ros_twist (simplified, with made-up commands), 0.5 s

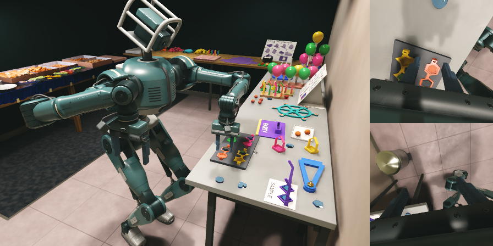R 356 -387 920, 0 0 -100, -97 -24 0, 100. L 446 35 792, 0 1 -100, -93 -36 0, 45. Base. Camera 916 -796 1349, -58 70 -42, 77 64 1

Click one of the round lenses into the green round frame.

right_twist: {linear: {x: 0.000, y: 0.000, z: 0.000}, angular: {x: 0.00, y: 0.00, z: 0.00}}
right_gripper: {position: 0.100}
left_twist: {linear: {x: 0.084, y: -0.175, z: -0.035}, angular: {x: 0.00, y: 0.00, z: 0.21}}
left_gripper: {position: 0.045}
cmd_vel: {linear: {x: 0.000, y: 0.000}, angular: {z: 0.000}}
